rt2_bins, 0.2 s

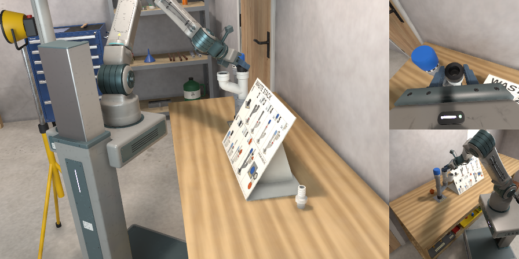R 433 -339 297, 73 -36 -59, -44 -90 0, 45. Camera -944 -936 693, 78 48 -41, 49 -87 -7

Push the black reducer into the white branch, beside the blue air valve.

0 128 128 125 128 128 128 174
